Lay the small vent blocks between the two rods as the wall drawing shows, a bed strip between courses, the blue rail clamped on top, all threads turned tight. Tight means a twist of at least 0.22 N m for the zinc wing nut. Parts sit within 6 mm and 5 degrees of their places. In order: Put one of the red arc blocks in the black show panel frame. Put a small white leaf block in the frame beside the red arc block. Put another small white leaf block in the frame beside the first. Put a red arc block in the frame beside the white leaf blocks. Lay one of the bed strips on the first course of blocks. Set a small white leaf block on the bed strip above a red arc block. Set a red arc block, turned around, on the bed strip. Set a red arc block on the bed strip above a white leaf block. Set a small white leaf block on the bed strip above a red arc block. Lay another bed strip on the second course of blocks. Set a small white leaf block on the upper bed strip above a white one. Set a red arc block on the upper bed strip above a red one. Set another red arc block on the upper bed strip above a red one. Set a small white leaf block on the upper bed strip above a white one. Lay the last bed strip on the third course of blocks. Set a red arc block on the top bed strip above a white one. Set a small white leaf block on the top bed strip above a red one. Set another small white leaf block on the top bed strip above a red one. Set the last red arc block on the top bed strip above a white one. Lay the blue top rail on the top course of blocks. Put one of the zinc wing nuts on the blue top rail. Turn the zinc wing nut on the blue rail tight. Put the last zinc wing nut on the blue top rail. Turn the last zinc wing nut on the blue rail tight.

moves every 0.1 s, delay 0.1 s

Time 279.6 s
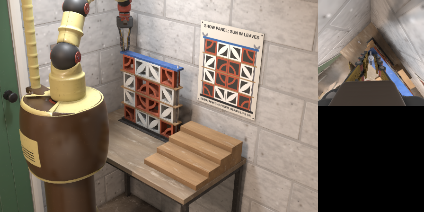C524 R456691886500600500599500516021e427579793

hold
hold
hold
hold
hold
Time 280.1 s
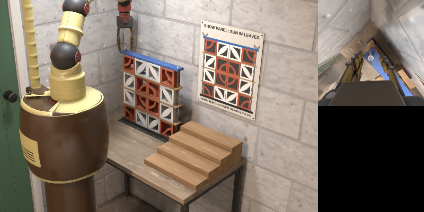C524 R456691886500600500599500516056e427579793

R498495498
R495490498
R491488495
R488491489
R482495483
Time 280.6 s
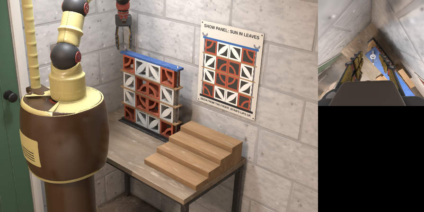C524 R453688885500600500599500515056e425576791

R476496480
R471498488
R468499500
R471501512
R482501525
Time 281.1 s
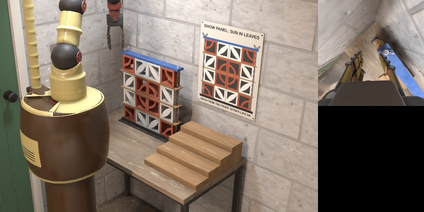C524 R439688883501600500599499515056e418573789

R502499530
R521500525
R532499510
R533497493
R524496478
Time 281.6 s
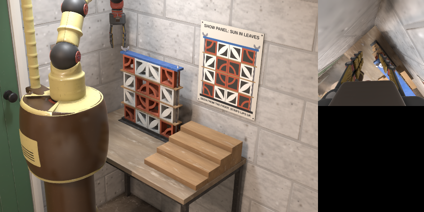C524 R448688893500600499599501515056e424581796

R510496469
R494497468
R480498473
R472499486
R468500500
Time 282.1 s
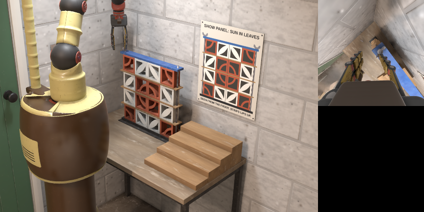C524 R446687881501600502599499516058e421572787

R472502514
R485499528
R503499530
R520499524
R530498509
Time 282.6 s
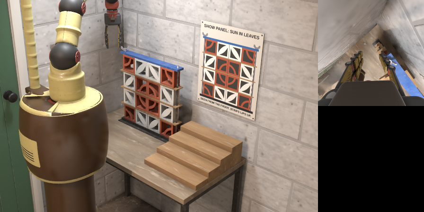C524 R441688893500600499599500515056e420580796

R532497493
R524496479
R511496469
R495498468
R480498473
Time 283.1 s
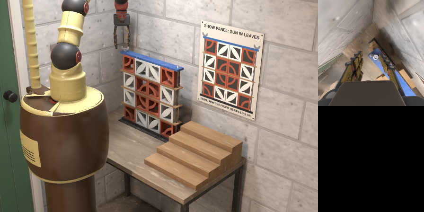C524 R451688884500600501599500516056e424575789

R471499486
R467499500
R471502513
R485500527
R504499530
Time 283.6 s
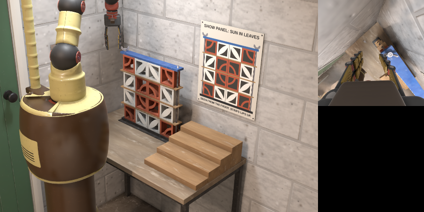C524 R437688887501600500599499516056e418576792

R521499524
R530498510
R531498493
R523496479
R511496469
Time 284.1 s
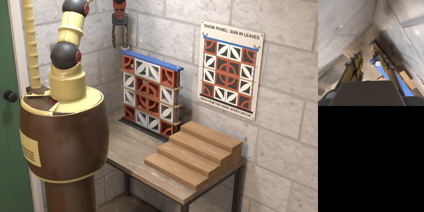C524 R451688890499600500599501515056e424579794

R495497468
R481498473
R471499486
R467499500
R472502514
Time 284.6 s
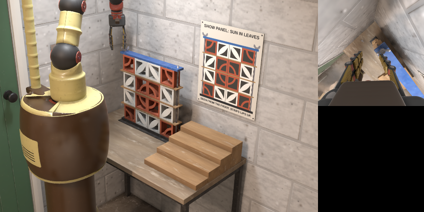C524 R442688881500600501599500516056e419572787

R486499528
R504500530
R520499524
R530498509
R531497493
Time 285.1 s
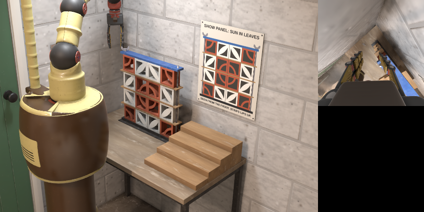C524 R445689894500600499599500516056e422581797

R523496478
R511496469
R495497468
R481498473
R472499486
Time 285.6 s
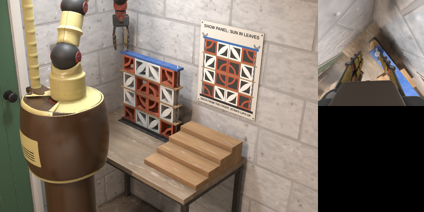C524 R448688881500600501599500516056e422573788

R468500501
R473501515
R486499528
R504499530
R520499524
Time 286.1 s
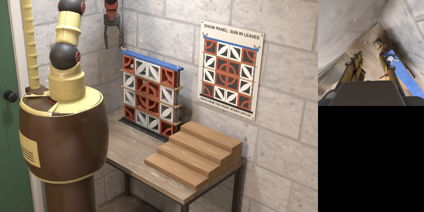C524 R439688890500600499599500516056e419579794

R529498509
R531497493
R523496478
R511496469
R495498468
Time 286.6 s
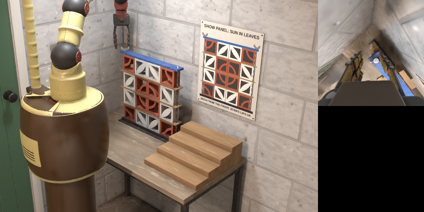C524 R451688887499600500599500516056e424577792

R481498473
R472499486
R468499500
R471502513
R484500527
